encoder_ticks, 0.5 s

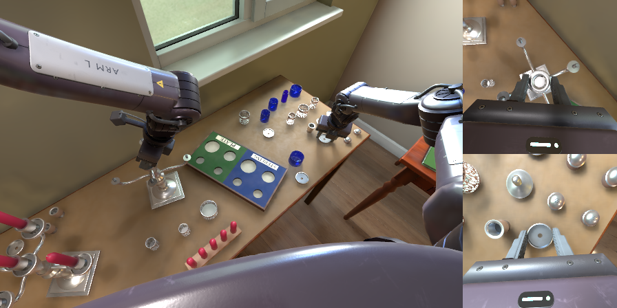R joints 76 48 -121 50 -40 6 -43, 569 -523 797, 21 -15 -97, -58 -82 0, 45. L joints 117 -1 -135 95 -72 13 66, 494 133 993, 17 47 -87, 94 -34 0, 39. Torso joints 800. Base. Camera 125 -19 1498, 54 -13 -83, -24 -97 0
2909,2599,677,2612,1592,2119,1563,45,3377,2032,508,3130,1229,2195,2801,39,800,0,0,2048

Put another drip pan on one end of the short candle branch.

2908,2597,677,2611,1592,2117,1564,36,3380,2138,532,3162,1285,2194,2756,41,800,0,0,2048
